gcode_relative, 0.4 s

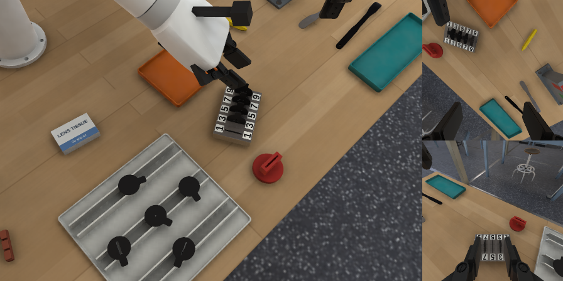R 451 -66 157, 60 48 -64, 62 -78 0, 37. L 445 129 219, 1 -4 -100, -84 54 -3, 89. Camera 711 -358 668, -30 31 -90, 60 79 7

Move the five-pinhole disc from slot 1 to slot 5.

T1 G91 G1 X-12.7 Y-9.9 Z26.8 A0.0 B0.0 C0.0 S89.0
